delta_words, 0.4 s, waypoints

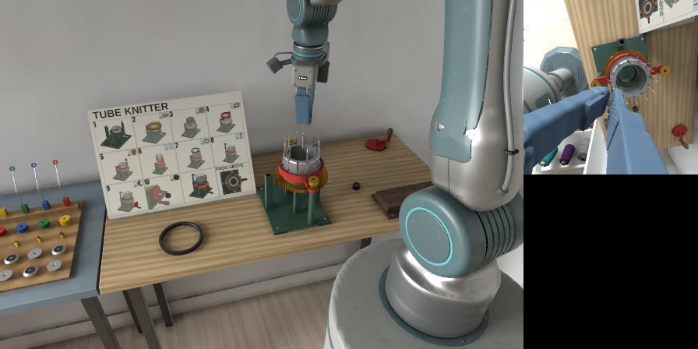R 86 426 780, -2 100 1, 25 0 97, 4. Base. Camera 727, -2 60 80, 100 3 0

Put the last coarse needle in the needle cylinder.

R left 15 down 24 near 2 cw 1 tipleft 1 close 4
